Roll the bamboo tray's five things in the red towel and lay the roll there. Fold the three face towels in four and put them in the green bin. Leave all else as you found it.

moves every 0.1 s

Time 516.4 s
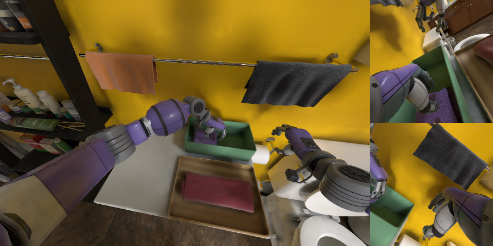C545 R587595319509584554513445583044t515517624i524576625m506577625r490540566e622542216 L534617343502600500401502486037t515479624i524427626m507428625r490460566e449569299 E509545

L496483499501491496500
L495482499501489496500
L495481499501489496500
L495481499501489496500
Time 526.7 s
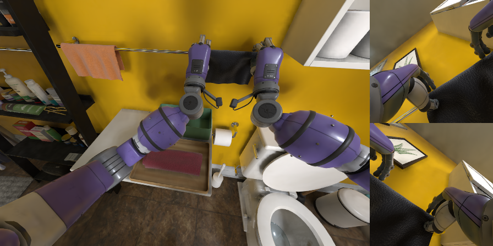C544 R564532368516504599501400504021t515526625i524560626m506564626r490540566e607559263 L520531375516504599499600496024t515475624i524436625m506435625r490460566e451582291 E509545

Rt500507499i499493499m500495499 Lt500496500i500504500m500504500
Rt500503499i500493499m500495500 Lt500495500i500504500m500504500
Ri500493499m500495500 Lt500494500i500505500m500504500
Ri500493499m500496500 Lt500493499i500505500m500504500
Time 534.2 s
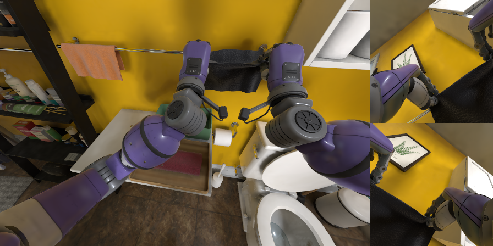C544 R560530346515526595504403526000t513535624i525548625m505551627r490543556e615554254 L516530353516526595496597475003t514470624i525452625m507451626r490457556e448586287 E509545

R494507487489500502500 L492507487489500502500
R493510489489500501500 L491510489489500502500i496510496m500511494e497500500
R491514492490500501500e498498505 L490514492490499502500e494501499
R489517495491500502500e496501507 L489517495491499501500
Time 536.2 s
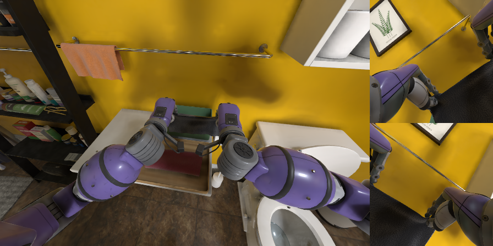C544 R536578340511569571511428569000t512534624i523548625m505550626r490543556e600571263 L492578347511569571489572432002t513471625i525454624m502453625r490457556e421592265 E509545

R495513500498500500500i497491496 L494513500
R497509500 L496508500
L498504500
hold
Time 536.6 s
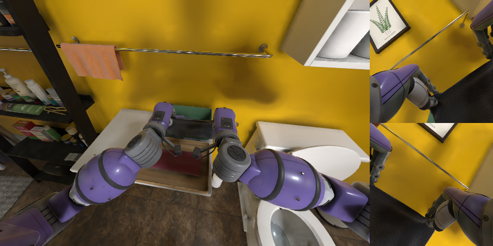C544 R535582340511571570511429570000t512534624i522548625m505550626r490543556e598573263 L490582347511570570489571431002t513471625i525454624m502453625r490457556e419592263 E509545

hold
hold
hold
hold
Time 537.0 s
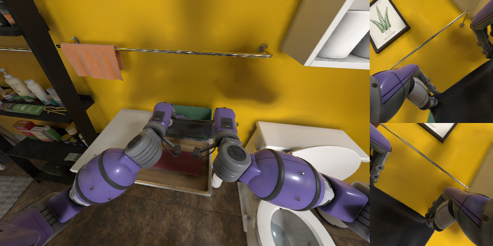C544 R535582340511571570511429570000t512534624i522548625m505550626r490543556e598573263 L490582347511570570489571431002t513471625i525454624m502453625r490457556e419592263 E509545

hold
hold
hold
hold
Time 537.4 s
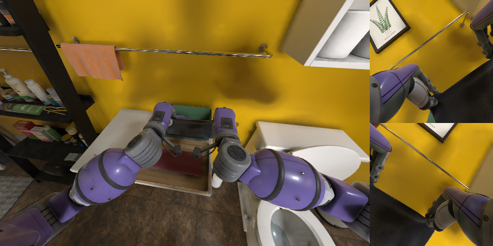C544 R535582340511571570511429570000t512534624i522548625m505550626r490543556e598573263 L490582347511570570489571431002t513471625i525454624m502453625r490457556e419592263 E509545

hold
B500502500
B500504500
B499508500
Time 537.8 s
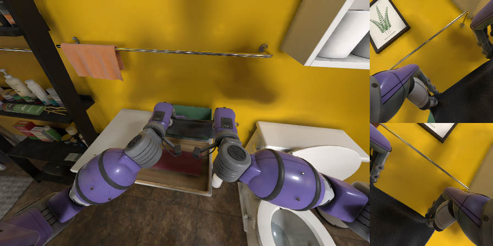C544 R534582340511571570511429570000t512534624i522548625m505550626r490543556e597573263 L489582347511570570489571431002t513471625i525454624m502453625r490457556e418592263 E509545

B498511500
L499500500 B498514500
B497517500
B497520500
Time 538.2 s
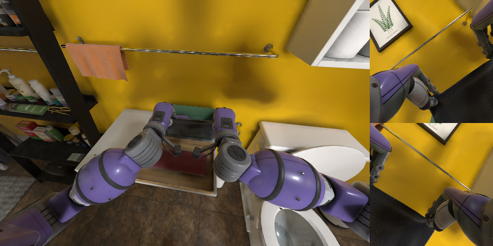C545 R531585339511571570511429570000t512534624i522548625m505550626r490543556e594575263 L486585346511570570489571430002t513471625i525454624m502453625r490457556e415595261 E509545

B496523500
B496526500
B496529500
B496531500
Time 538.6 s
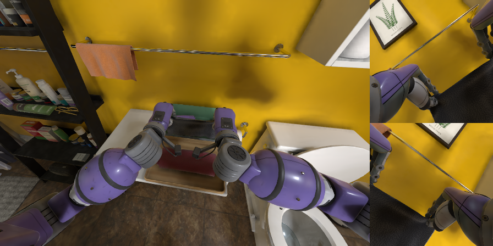C545 R528583335512571570512429570000t512534624i522548625m505550626r490543556e591574258 L484583343512570570488571431002t513471625i525454624m502453625r490457556e412594259 E509545

B495533500
B494535500
B494536500
B494537500
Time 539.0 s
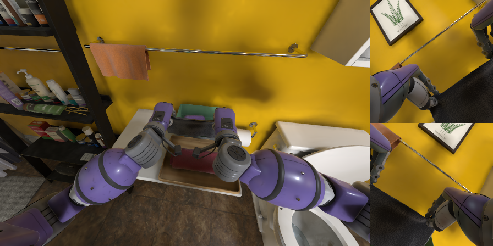C544 R529581341510571570510429570000t512534624i522548625m505550626r490543556e593572265 L484581348510570570490571430002t513471625i525454624m502453625r490457556e414591262 E509545

B494538500
B494540500
B494540500
B494541500
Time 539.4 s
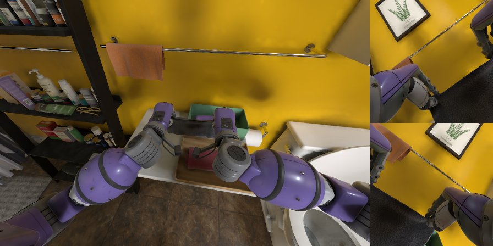C545 R526584338511571570511429570000t512534624i522548625m505550626r490543556e589574261 L481584345511570570489571430002t513471625i525454624m502453625r490457556e410594260 E509545

B494540500
B494540500
B494539500
B494539500
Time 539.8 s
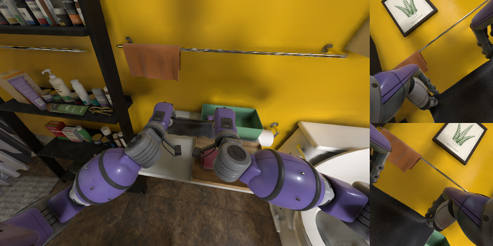C544 R529581339512571570512429570000t512534624i522548625m505550626r490543556e591572260 L484581347513570570487571431002t513471625i525454624m502453625r490457556e411591264 E509545

B494538500
B494536500
B495535500
B495533500
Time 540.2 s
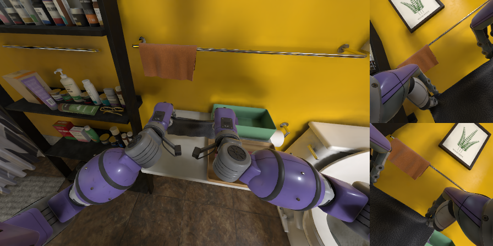C544 R531586338512571570511429570000t512534624i522548625m505550626r490543556e594577260 L486586345512570570488571431002t513471625i525454624m502453625r490457556e415596261 E509545

B495532500
B496529500
B496527500
B496524500
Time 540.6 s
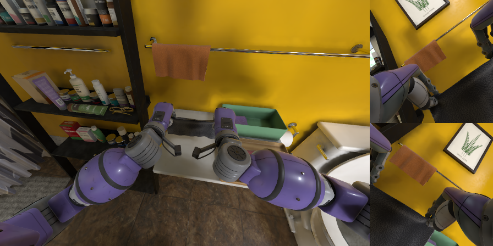C545 R529583337510571570510429570000t512534624i522548625m505550626r490543556e593574261 L485583344511570570490571430002t513471625i525454624m502453625r490457556e414593259 E509545

B497521500
B497518500
B498515500
B498512500
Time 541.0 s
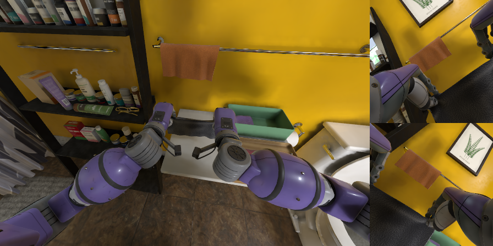C545 R531583337512571570511429570000t512534624i522548625m505550626r490543556e593574259 L486583344512570570488571431002t513471625i525454624m502453625r490457556e414593260 E509545

B499509500
B499506500
hold
hold
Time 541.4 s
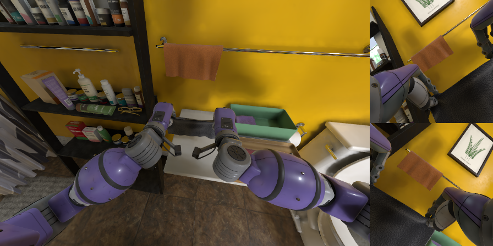C544 R533582344511571570511429570000t512534624i522548625m505550626r490543556e596573267 L488582351512570570489571431002t513471625i525454624m502453625r490457556e417593267 E509545

hold
R500503500 L500503500
R500507501 L499507500
R500512501 L500512501
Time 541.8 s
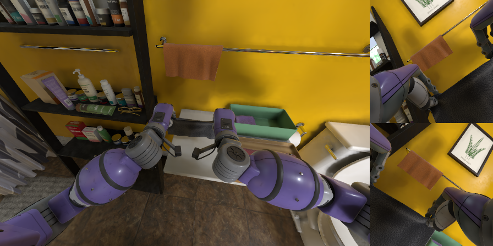C544 R533584344511571570511429570000t512534624i522548625m505550626r490543556e596573266 L488584351511570570489571430002t513471625i525454624m502453625r490457556e417593267 E509545

R500517501 L500517502
R500523501 L499523501
R500527501e498508494 L499526500
R500528499e498507494 L499527499
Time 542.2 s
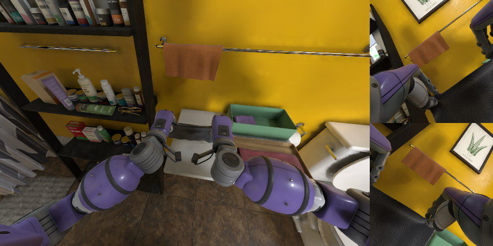C544 R532593345511571570511429570000t512534624i522548625m505550626r490543556e595577264 L488593352511570570489571430002t513471625i525454624m502453625r490457556e417595262 E509545

R500527497e498508493 L499526497
R499525493e498509492 L499525493
R498523489e498509491 L498523490
R498521486501500500500e498509490 L497521486
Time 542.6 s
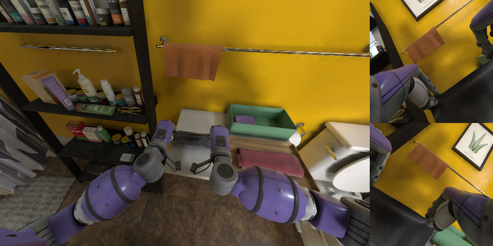C544 R532603342511571570511429570000t512534624i522548625m505550626r490543556e593580261 L487603349511570570489571431002t513471625i525454624m502453625r490457556e417597256 E509545

R498521484e499509489 L497521483
R498521481e499510488 L497520481501500500500
R498519480501500500500e499509488 L497518481
R497518480 L496518480
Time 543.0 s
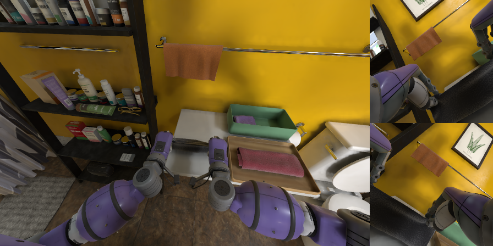C544 R531612334511570571511428569000t512534624i522548625m505550626r490543556e593584256 L486611342511570571489572431002t513471625i525454624m502453625r490457556e416598247 E509545

R497517480 L496517480501500500500e496499481
R497516480501500499500 L496517480e496499482
R497515480 L497516480e497499482
R497515480 L497514481501500500500e497499482
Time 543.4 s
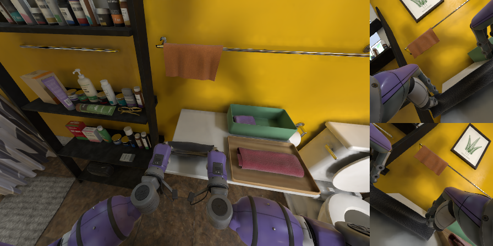C544 R529619326512569572511427568000t512534624i522548625m505550626r490543556e592588251 L485619333511569571489572432002t513471625i525454624m502453625r490457556e414598239 E509545

R497513481501500500500 L497513481e497498483
R497513481 L496513481501500499500e497497484
R497511482501500500500 L496510482e497497486
R498509483 L497509483501500500500e497497488
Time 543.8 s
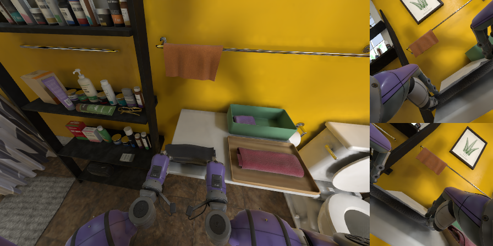C544 R528623319511568573511426567000t512534624i522548625m505550626r490543556e591590247 L484623326512568572489573433002t513471625i525454624m502453625r490457556e413597232 E509545

R498508484 L497508484e497497490
R498506486501500500500 L498507486
R498506487 L498506488
R499504490 L498504490
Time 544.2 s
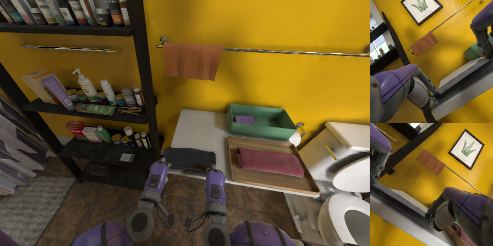C544 R527627312512567573511426566000t512534624i522548625m505550626r490543556e590592244 L483626319512567573489574434002t513471625i525454624m502453625r490457556e412596228 E509545

R499503492 L498503492
R499502495 L498504495
R499502497 L499504497500500500500
R500501499
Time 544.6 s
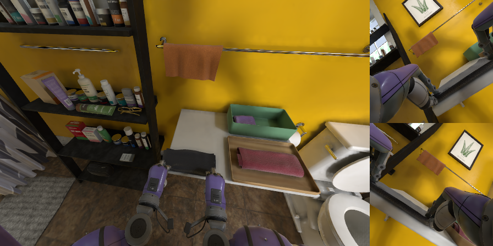C544 R527628310512567574511426566000t512534624i522548625m505550626r490543556e590593242 L482627317512567574489575434002t513470625i525453625m502453625r490457556e411595227 E509545

hold
hold
R500500498 L499503497
R500500497 L499503495
R499500494 L499504493
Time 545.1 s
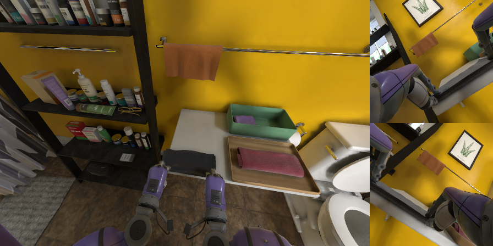C544 R527628309511567574511426566000t512534624i522548625m505550626r490543556e590593242 L482627316512567574489575434002t513470625i525453625m502452625r490457556e411595226 E509545

R499500493 L498504492
R499501493 L498501494
R500501495 L499500495
hold
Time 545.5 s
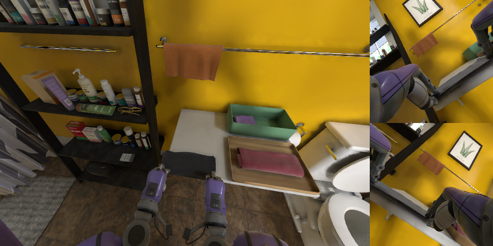C544 R526628306511567573511426566000t512534624i522548625m505550626r490543556e590593241 L481628314512567573489574434002t513471625i525453624m502453625r490457556e410594224 E509545

hold
R500500500
hold
Ri498491496m500489494 Lt503478493i496508497
Rt504511496i500499499m501497497r500499502 Lt503485496i499499500m504500498r500501502
R500500499t503495500i502516502m502515500r500499505 Lt502500499i500486502m503487501r500502506
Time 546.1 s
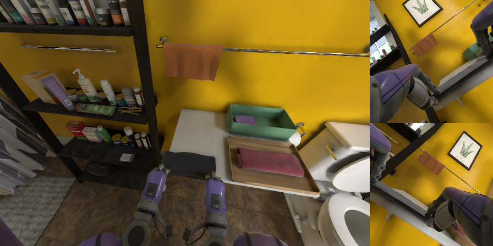C544 R526628306512567573511426566002t513535624i523550625m505552626r490542557e590594240 L481628313512567573489574434004t514470625i525450625m504450625r490458557e410594224 E509545

Rt503484500i501522501m502523499r500499507 Lt501511500i499473501m502474501r500503507
Rt502481501i501525500r500500507 L500500499t500515500m501478500r500502507
Rt500487500i499516499m500514499r500499505 Li499485499m501483499r500500505
Rt500495500r500499504 Lt500505500i499494499m501493499
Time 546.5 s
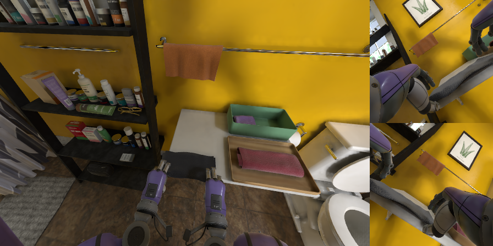C544 R526628306512567573511426566043t515518624i524576626m506575625r490541565e590594240 L481628313512567573489574434042t515483625i524426626m506424625r490460565e410594224 E509545

Rm500503500r500499502 Lt500501500m500498500
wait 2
Ri500499500
hold
R500500499 L500500499
R500499498 L500500498
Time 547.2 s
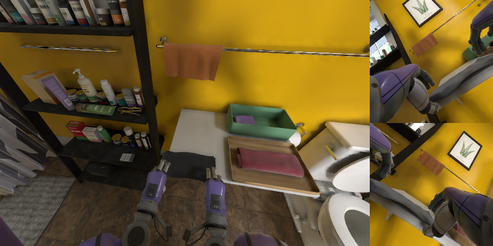C544 R526628306512567573511426566045t515517624i523576625m506577625r490540566e590594240 L481628313512567573489574434044t515483625i524424625m506424625r490460566e410594224 E509545

hold
R500500499 L499499499
R500500499 L499499499
hold
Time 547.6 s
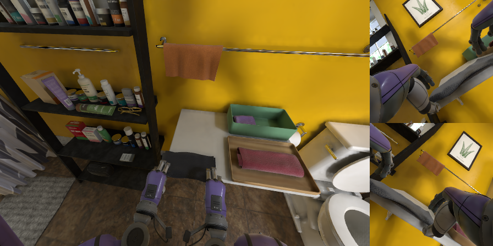C544 R526627305511567573511426566045t515517624i523576625m506576625r490540566e590594240 L481627312512567573489574434044t515483625i524424625m506424625r490460566e410594223 E509545

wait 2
R500500499 L500500499
R499500497499500500500e500499502 L499500498
R499500494e500499501 L498499496499500500500
R499499493498500500500 L497498494498500500500
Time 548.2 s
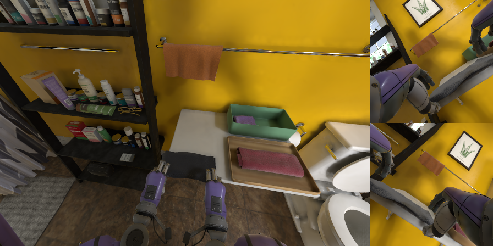C544 R526628304511567573511426567045t515517624i523576625m506576625r490540566e590593240 L481627311512567573489574434044t515483625i524424625m506424625r490460566e409593223 E509545

R498499491498500500500 L496497493497500501500
R498499490498500500500 L495495493495501501500
R498499491498500501500 L494492496493502501500
R499499493498500501500 L492489499492504502500
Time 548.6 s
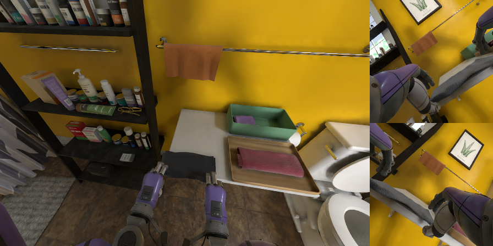C544 R525627300511570571511428569045t515517624i523576625m506576625r490540566e590594238 L479625309512573568487569429044t515483625i524424625m506424625r490460566e405590222 E509545

R500500496 L491486504489506503500
R500500498 L491483507487508503500
L493483510487509503500
L493485511487510504500
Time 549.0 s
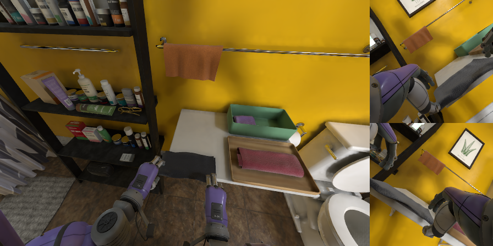C544 R525627299511570570511429570045t515517624i523576625m506576625r490540566e590594238 L475619310515583553477555420044t515483625i524424625m506424625r490460566e395582231 E509545

L493488512487512504500
L494491512488513504500
L495493513490513504500
L495495514491514505500
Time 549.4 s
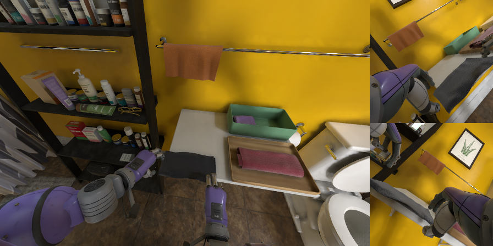C544 R525627299511570570511429570045t515517624i523576625m506576625r490540566e590594238 L473615315517592535458539418044t515483625i524424625m506424625r490460566e386569248 E509545

L496496515491514505500
L496495516491515505500
L496496515492515505500
L496496515492515506500
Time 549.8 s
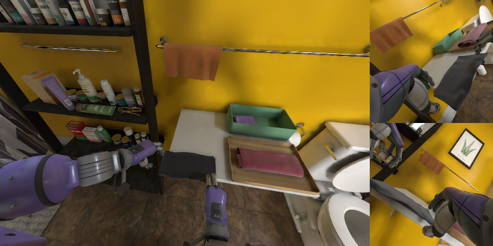C544 R525627299511570570511429570045t515517624i523576625m506576625r490540566e590594238 L471614321516597520439526425044t515483625i524424625m506424625r490460566e383558259 E509545

L497497513493514505500
L497497512495515504500
L498499510497516502500
L498500508499516501500
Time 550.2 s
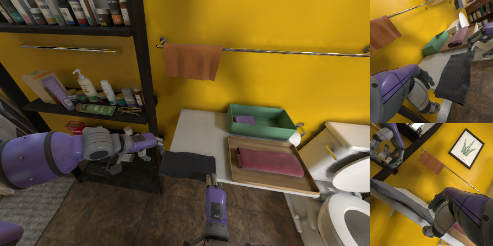C544 R525627299511570570511429570045t515517624i523576625m506576625r490540566e590594238 L470613326513599510422516439044t515483625i524424625m506424625r490460566e384553267 E509545

L499501506500517499500
L499502506501517498500
L499503506501517497500
L499503505501517497500
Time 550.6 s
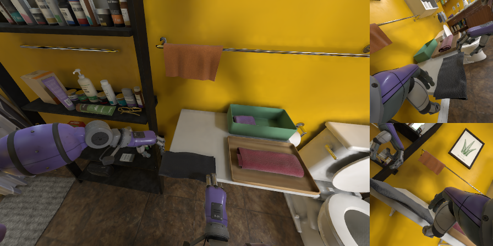C544 R525627299511570570511429570045t515517624i523576625m506576625r490540566e590594238 L469614328517598507410518460044t515483625i524424625m506424625r490460566e385553270 E509545

L500503506501518497500
L500503506501518497500
L500504504501516495500
L501505503501514493500
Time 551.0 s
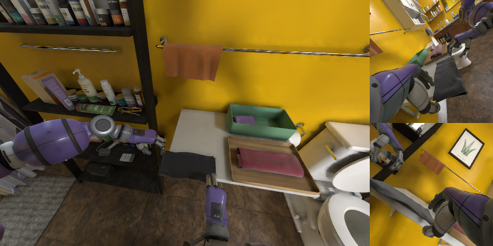C544 R525627299511570570511429570045t515517624i523576625m506576625r490540566e590594238 L469615331524597504404524483044t515483625i524424625m506424625r490460566e388557273 E509545

L502507502501513490500
L503508502501512488500e510516504
L503509501501510487500
L503510501500509486500
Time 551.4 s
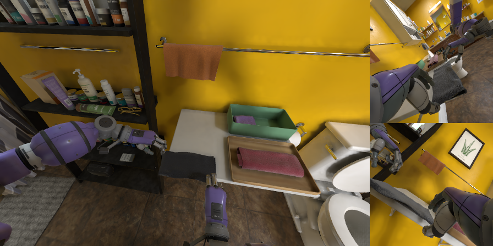C544 R525627299511571570511429570045t515517624i523576625m506576625r490540566e590594238 L471618331540592500408540500044t515483625i524424625m506424625r490460566e393564275 E509545

L504510500500508485500
L504510500499508485500
L504509500499507487500
L503507501499506490500
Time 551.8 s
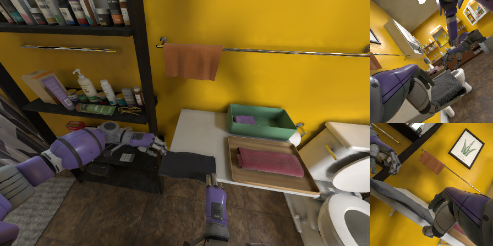C544 R525627299511570570511429570045t515517624i523576625m506576625r490540566e590594238 L473621331558581493420559509044t515483625i524424625m506424625r490460566e400573276 E509545

L502505500499504494500
L502503500499503496500
L501502500
hold
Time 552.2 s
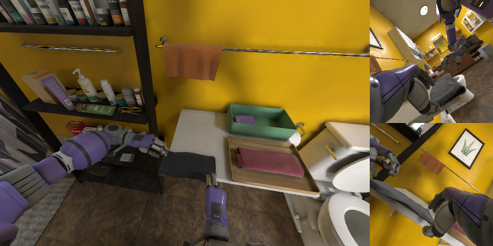C544 R525627299511570570511429570045t515517624i523576625m506576625r490540566e590594238 L474622331564577489424564512044t515483625i524424625m506424625r490460566e405576278 E509545

hold
hold
L499501500500500499500t500494500i500505500m500505500
L499503499500500497500
L498507497499500495500i500505500m500505500
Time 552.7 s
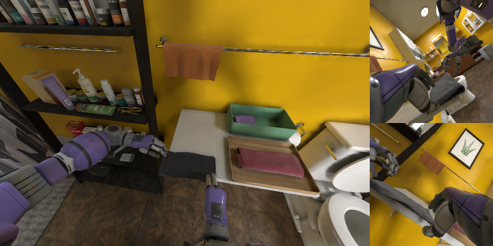C544 R525627299511570570511429570045t515517624i523576625m506576625r490540566e590594238 L474623330566575489426566512035t515478625i524428625m506428625r490460566e405577278 E509545

L498510495499500493500t500495499i500502500m500502499
L498512494499500490500t500499500m500501500
L497514493498500489500
L498513494498500489500
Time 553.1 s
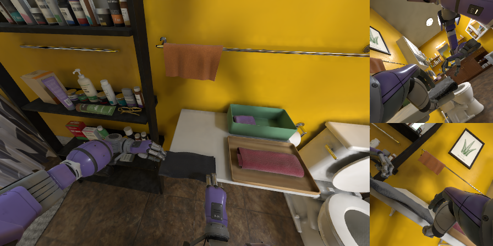C544 R525627299511570570511429570045t515517624i523576625m506576625r490540566e590594238 L473627328574566488435575511031t515476624i524429625m506430625r490460566e410582277 E509545

L501513495498500490500
L503512496498500492500
L505510497499500494500
L506507498499500495500
